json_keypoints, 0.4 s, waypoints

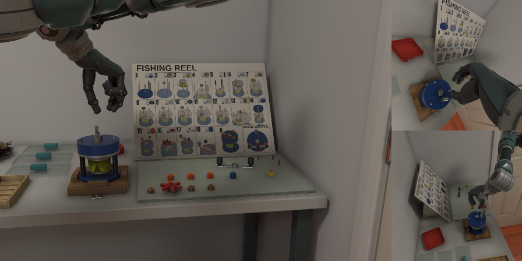R 501 -233 191, 0 -1 -100, 58 -81 1, 22, tips 15 28 124, 24 66 125, 6 66 125, -10 41 66, -21 39 59. Base. Camera -369 -320 361, 96 -14 -26, -14 -99 1
{"arm": {"points": [500.3, -231.9, 311.4, 488.4, -215.6, 191.2, 513.2, -250.0, 191.5], "thumb": [14.5, 28.4, 124.1], "index": [23.9, 65.8, 124.9], "middle": [6.3, 65.8, 125.0], "ring": [-9.7, 40.5, 65.7], "little": [-21.2, 39.2, 59.2]}, "base": [0.0, 0.0, 0.000]}

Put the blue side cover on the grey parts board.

{"arm": {"points": [502.5, -213.0, 293.0, 490.4, -196.5, 172.9, 514.9, -230.8, 173.1], "thumb": [14.7, 28.2, 124.1], "index": [23.9, 65.9, 124.9], "middle": [6.3, 65.9, 125.0], "ring": [-9.7, 40.6, 65.6], "little": [-21.0, 39.2, 59.2]}, "base": [-0.1, 0.0, 0.000]}
